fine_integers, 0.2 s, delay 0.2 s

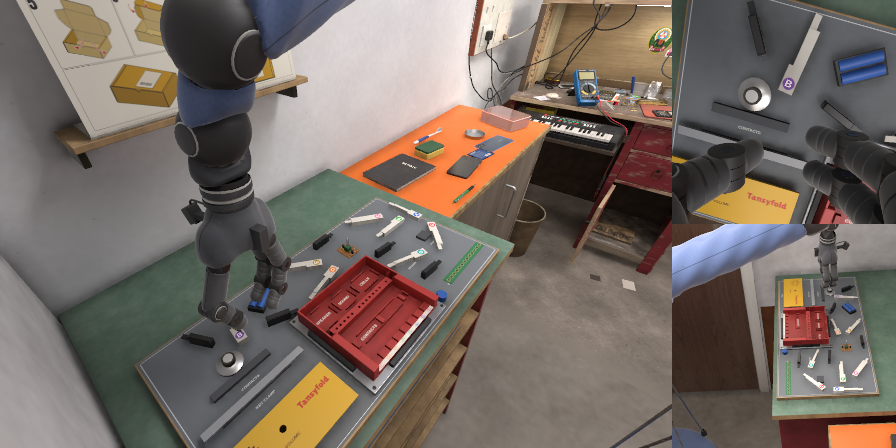R 860 21 129, 1 8 -100, -24 -97 -8, 32, tips 0 -28 177, 15 26 178, -15 27 178. Camera 629 293 524, 25 -75 -60, -96 -29 -4
85992,2117,12938,-30373,3729,61,3168,0,-2777,17668,1517,2619,17791,-1517,2663,17840

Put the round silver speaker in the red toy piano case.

90027,5857,7086,-31340,-376,72,3220,0,-2790,17666,1517,2699,17797,-1517,2701,17850
